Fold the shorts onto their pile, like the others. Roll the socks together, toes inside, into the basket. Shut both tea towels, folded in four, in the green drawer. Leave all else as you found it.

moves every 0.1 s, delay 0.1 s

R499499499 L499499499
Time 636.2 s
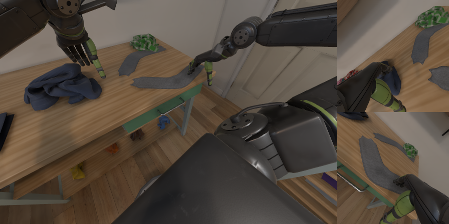C552 R537578359500600499434501575096t515488623i521606624m504606625r487607622l472604602e603511288 L438554339501600500566499425096t515512623i521394624m504394625r487393622l472396602e413526258 E459552

E509498
E531494
E563488
E596482
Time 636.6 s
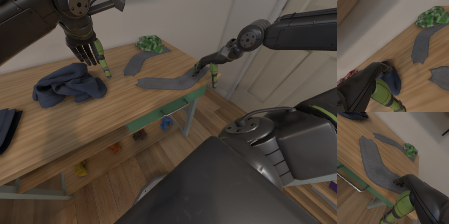C551 R545579356500600499439501580096t515488623i521606624m504606625r487607622l472604602e607511281 L446554343501600500561499421096t515512623i521394624m504394625r487393622l472396602e415526264 E463551

E622477
E638474
E641473
E631475
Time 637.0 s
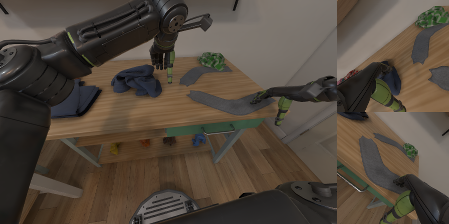C545 R602581316499600499487501599096t515488623i521606624m504606625r487607622l472604602e619513220 L509556354500600499514499401096t515512623i521394624m504394625r487393622l472396602e443528301 E492545

E609480
E576486
hold
hold
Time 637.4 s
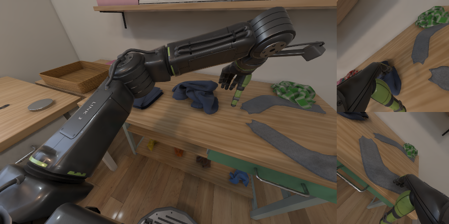C540 R630583262499600500531501595096t515488623i521606624m504606625r487607622l472604602e604515169 L563558337500600499469499405096t515512623i521394624m504394625r487393622l472396602e481530317 E518541

hold
hold
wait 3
R499498500 L499498500
R499494500e500496500 L499495500e501495499
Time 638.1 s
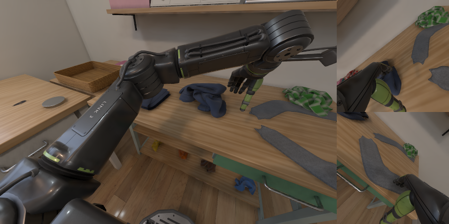C540 R631583257499600500534501594096t515488623i521606624m504606625r487607622l472604602e602515165 L567558334500600499466499406096t515512623i521394624m504394625r487393622l472396602e484530318 E520540

R499489500e500490500 L499489500e501490500
R499483500e501485500 L499484500e501484500
R499479500e501481500 L499480500e501480500
R499475500e500479500 L499475500e502477499
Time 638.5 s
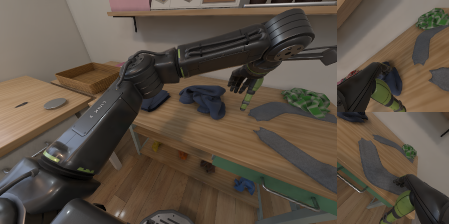C540 R631582257499600500534501594096t515488623i521606624m504606625r487607622l472604602e602515165 L567558334500600499466499406096t515512623i521394624m504394625r487393622l472396602e484530318 E520540

R499473500e500479499 L499473500e502476498
R499474500e500480499 L499474500e502477498
R499476500e500480500 L499477500e501478499
R499478500e501480500 L499478500e501479499
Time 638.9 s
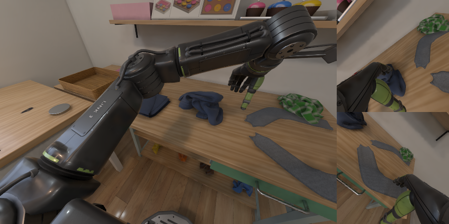C540 R631581257499600500534500594096t515488623i521606624m504606625r487607622l472604602e601515165 L567556334500600499466499406096t515512623i521394624m504394625r487393622l472396602e484530318 E520540

R499478500e501479500 L499478500e501479500
R499478500e501479500 L499478500e501479500
R499478500e501479500 L499478499e501478500
R499476500e500478500 L498476499e501477499
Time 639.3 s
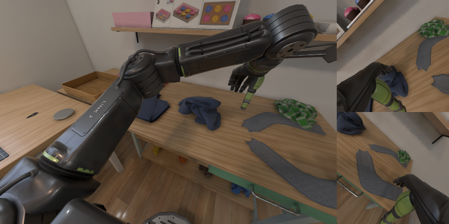C540 R631581257499600500534501594096t515488623i521606624m504606625r487607622l472604602e601514165 L567557334500600499466499406096t515512623i521394624m504394625r487393622l472396602e484529318 E520540

R499478500e500479500 L498478500e501479499
R499479500e501481500 L498479500e501480499
R499479500e501481500 L499480500e501480499
R499479500e501480500 L499479500e501480499
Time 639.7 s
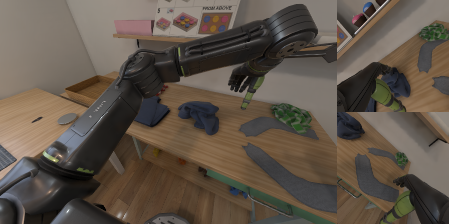C540 R631581257499600500534501594096t515488623i521606624m504606625r487607622l472604602e601514165 L567556334500600499466499406096t515512623i521394624m504394625r487393622l472396602e484528317 E520540

R499478500e500480500 L499478500e502479499
R498479500e500481500 L498479499e501480499
R498480499e501482499 L498481499e501481500
R498481499e501481500 L498481499e501481500
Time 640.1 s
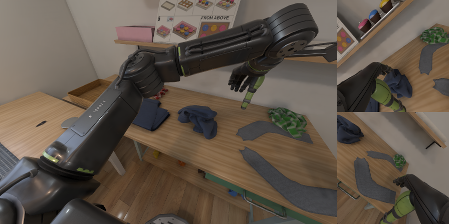C540 R632581258499600500534501594096t515488623i521606624m504606625r487607622l472604602e601515165 L567556334500600499466499406096t515512623i521394624m504394625r487393622l472396602e484529317 E520540

R499482500e501480501 L499482500e501482500
R499487500e502483501 L499487500e501485501
R499492499e501491500 L498492499
L498497499
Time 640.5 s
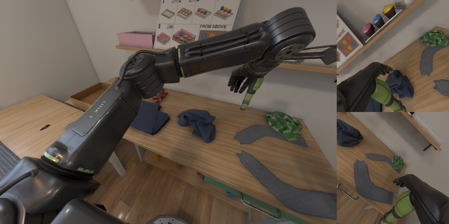C540 R632583257499600500534501594096t515488623i521606624m504606625r487607622l472604602e601515165 L567558334500600499466499406096t515512623i521394624m504394625r487393622l472396602e484530318 E520540

R498498499
hold
hold
hold
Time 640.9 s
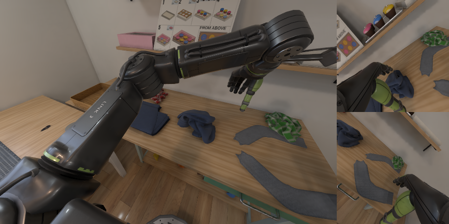C540 R631583257499600500534501594096t515488623i521606624m504606625r487607622l472604602e601515165 L567558334500600499466499406096t515512623i521394624m504394625r487393622l472396602e484530318 E520540

L479504500500499500500
L459509499
L449511500500498499500e454502517
L449512500e453496512
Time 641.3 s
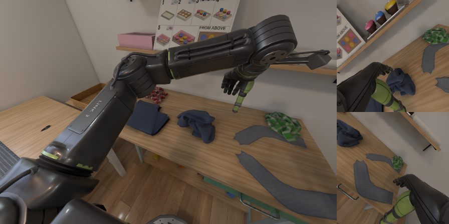C540 R631583257499600500534501594096t515488623i521606624m504606625r487607622l472604602e601515165 L558560334500600500467500406096t515512623i521394624m504394625r487393622l472396602e476532322 E520540

L450512499500498500500e455500509
L452512499e457506507
L452512499499498501500
L452512499
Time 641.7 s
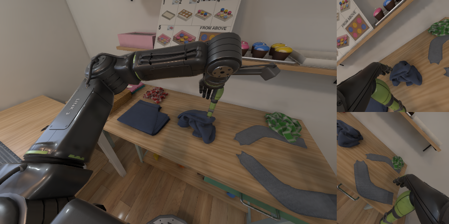C540 R632583257499600500534501594096t515488623i521606624m504606625r487607622l472604602e602515165 L538566334501600500469500405096t515512623i521394624m504394625r487393622l472396602e456533326 E520540

L451512500500498501500
L451512500
L451512499500498500500
L452512499e453509489
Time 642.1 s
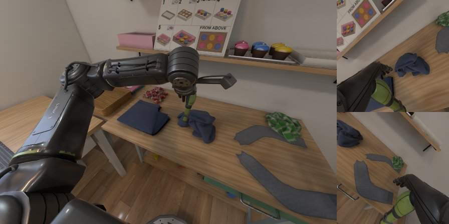C540 R632582257499600500534501594096t515488623i521606624m504606625r487607622l472604602e602515165 L515573334500600500472500404096t515512623i521394624m504394625r487393622l472396602e431540326 E520540

L452511500500498500500
L452512500
L452513500499498501500
L451512500
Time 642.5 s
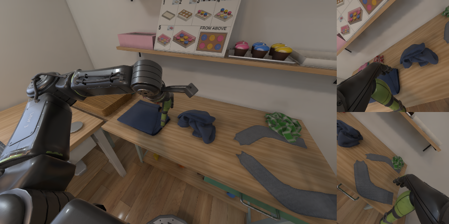C540 R632583257499600500534501594096t515488623i521606624m504606625r487607622l472604602e602515165 L497578334501600500474500403096t515512623i521394624m504394625r487393622l472396602e415544320 E520540

L451512500500498500500
L452512499
L453512499500498500500
L453512500
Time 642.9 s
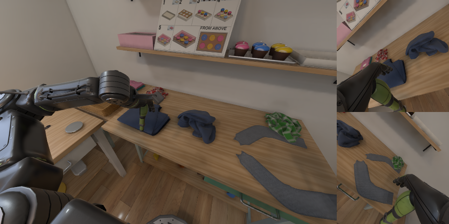C540 R632583257499600500534501594096t515488623i521606624m504606625r487607622l472604602e602515165 L474584334501600500477500403096t515512623i521394624m504394625r487393622l472396602e390552302 E520540

L452512500500498500500
L452512500
L452513500500498501500
L453513500500498501500
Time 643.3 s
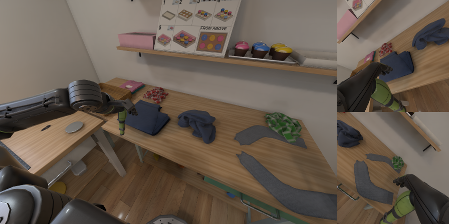C540 R632583257499600500534501594096t515488623i521606624m504606625r487607622l472604602e602515165 L456589334501600500479500402096t515512623i521394624m504394625r487393622l472396602e379555284 E520540

L453512501500498500500
L456512501500498500500
L473507500e495502472
L491502500e499503492
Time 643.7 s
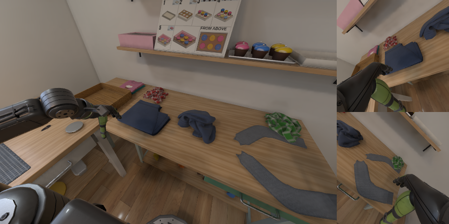C540 R632582257499600500534500594096t515488623i521606624m504606625r487607622l472604602e603515165 L436595334500600500482500402096t515512623i521394624m504394625r487393622l472396602e372555262 E520540

hold
hold
hold
hold
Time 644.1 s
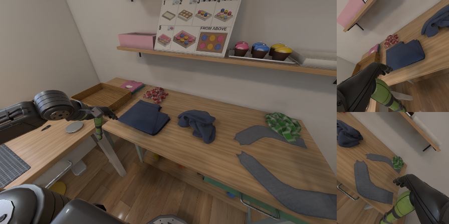C540 R632583257499600500534500594096t515488623i521606624m504606625r487607622l472604602e602515165 L433595334500600500482500402096t515512623i521394624m504394625r487393622l472396602e372556259 E520540

L500499501
hold
L501499501
hold
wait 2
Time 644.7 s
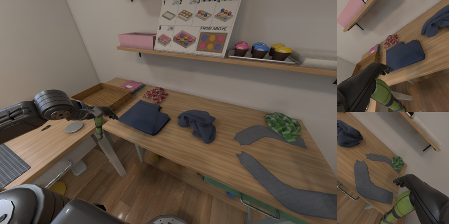C540 R632583257499600500534500594096t515488623i521606624m504606625r487607622l472604602e602515165 L434595334500600500482500402096t515512623i521394624m504394625r487393622l472396602e372556260 E520540

L514503507500501500500t500489501i500511501m500512500r500512500l500509505
L529506514
L535508517500502500500t500487501i500513500m500512500r500511500l501509504
L535509517500502500500t500488500i500511500m500512500r500512500l501509503
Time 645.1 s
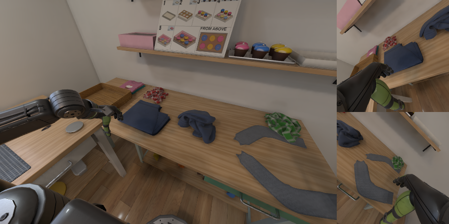C540 R632582257499600500534500594096t515488623i521606624m504606625r487607622l472604602e603515165 L441597338500600500481500402082t515502624i521405625m504405625r488404622l472404607e374555268 E520540

L534508516500502500500t500488500i500512500m500512500r500512500l500508502
L534507515500502500500t500499500i500501500m500500499r500507500l500506501
L534507515500502500500t500491500i500505500m500502500r500505500l500506500
L534507515t500497500m500505500l500504500
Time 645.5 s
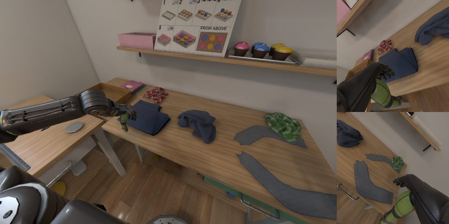C540 R632583257499600500534501594096t515488623i521606624m504606625r487607622l472604602e602515165 L456600345500600500478500402063t515492625i521415625m504413625r488416622l473414609e380556286 E520540

L534508515500502500500m500505501
L534508515t500498500m500501500
L533508516501502500500t501485498i500508499m500503499e526502531
L533507515501502500500t500500499i500501500m500501500e526501528
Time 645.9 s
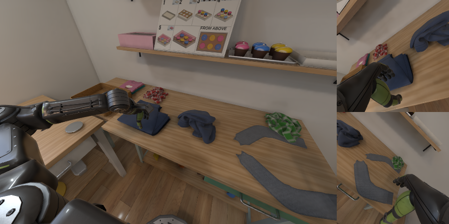C540 R632583257499600500534501594096t515488623i521606624m504606625r487607622l472604602e602515165 L471604351500600499475499403052t515486625i521420625m504418625r488419622l472417609e390558302 E520540

L533506515500502500500t500504500i500498500m500501500e529502527
L533507514500502500500e530504525
L533508515e528505522
L533508515500502499500e529504520
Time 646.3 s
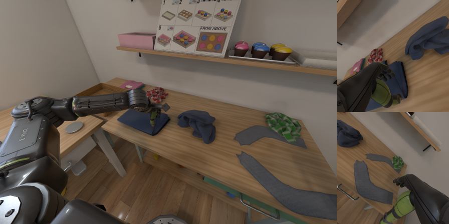C540 R632583257499600500534501594096t515488623i521606624m504606625r487607622l472604602e602515165 L485608358500600500473500404051t515486624i521420625m504420625r488419622l472417609e402559313 E520540

L533507515
L533506515501502500500
L533506514501502500500
L533507514501502500500
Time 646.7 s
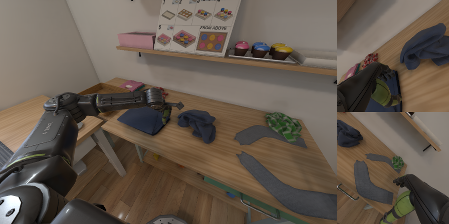C540 R632582257499600500534501594096t515488623i521606624m504606625r487607622l472604602e602515165 L502611365500600500469499405052t515487624i521420625m504420625r488419622l472417609e419561323 E520540

L532508514500502500500
L532508515500502499500
L532507515501502499500
L530506513501502500500
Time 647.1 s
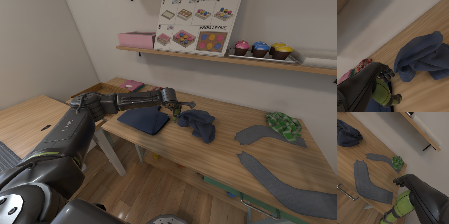C540 R632582257499600500534501594096t515488623i521606624m504606625r487607622l472604602e602515165 L516615372500600499467499406052t515487624i521420625m504420625r488419622l472417609e434564328 E520540

L519503507
hold
hold
hold
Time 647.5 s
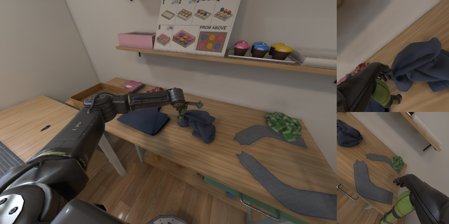C540 R632583257499600500534501594096t515488623i521606624m504606625r487607622l472604602e601515164 L521616374499600500466500406052t515487624i521420625m504420625r488419622l472417609e439564329 E520540

L498499500
hold
hold
L499502499
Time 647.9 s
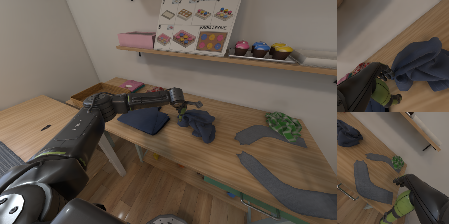C540 R632582257499600500534501594096t515488623i521606624m504606625r487607622l472604602e602515165 L522616374500600500466500406052t515487624i521420625m504420625r488419622l472417609e439564329 E520540

L498504499
L498505500
L498504500
L499505500e500498500
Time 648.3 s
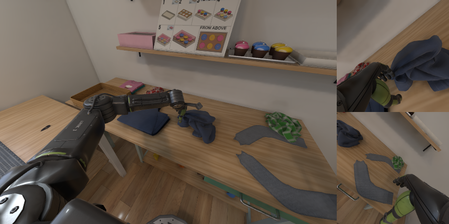C540 R632582257499600500534501594096t515488623i521606624m504606625r487607622l472604602e602515165 L521619374499600500466500406052t515487624i521420625m504420625r488419622l472417609e439565329 E520540

L499505500e500498500
L499504500e501501500
L498505499
L498505500
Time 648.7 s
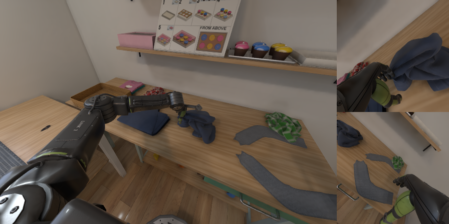C540 R632583257499600500534501594096t515488623i521606624m504606625r487607622l472604602e602515165 L521621374500600500466500406052t515487624i521420625m504420625r488419622l472417609e439565328 E520540

L498505500
L499505500
L499505499
L498505499
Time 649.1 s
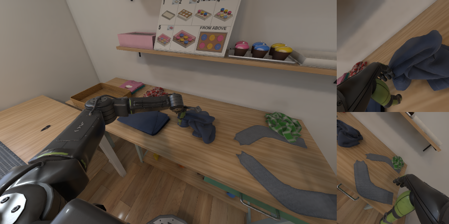C540 R632583257499600500534501594096t515488623i521606624m504606625r487607622l472604602e602515165 L521624374500600500466500406052t515487624i521420625m504420625r488419622l472417609e439567328 E520540

L498505500
L498505500
L499505499i500499500
L499505499500500499500
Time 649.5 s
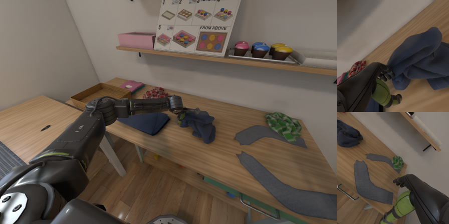C540 R632583257499600500534501594096t515488623i521606624m504606625r487607622l472604602e602515165 L521626374499600500466500406052t515487624i521420625m504420625r488419622l472417609e439568328 E520540

L499505500
L498504500
L499504500
L499505500
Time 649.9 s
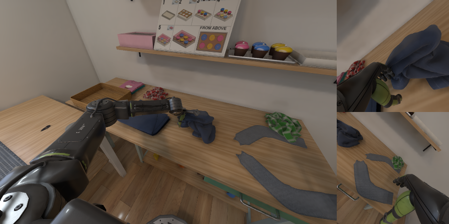C540 R632583257499600500534501594096t515488623i521606624m504606625r487607622l472604602e602515165 L521629374500600500466500406052t515487624i521419625m504420625r488419622l472417609e439570328 E520540

L499505500
L498505500
L498505500i500501500
L498505499
